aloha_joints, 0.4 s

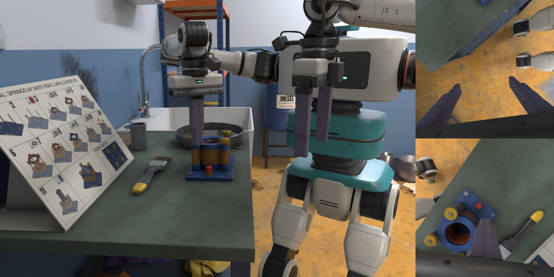R joints 106 49 -93 104 -77 97 -5, 443 -230 105, 0 0 -100, 87 -49 0, 0. L joints 106 22 -86 92 106 -99 -19, 443 66 144, 0 0 -100, -100 1 0, 106. Torso joints 300. Base. Camera 1064 267 331, -77 -58 -27, -59 80 -2
[1.855, 0.389, -1.501, 1.609, 1.845, -1.733, -0.324, 0.83, 1.858, 0.861, -1.623, 1.818, -1.346, 1.690, -0.090, 0.00, 0.300, 0.000, 0.000, 0.000]

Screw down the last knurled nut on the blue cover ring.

[1.856, 0.390, -1.500, 1.613, 1.845, -1.733, -0.321, 0.83, 1.856, 0.947, -1.618, 1.816, -1.363, 1.713, -0.175, 0.00, 0.300, 0.000, 0.000, 0.000]
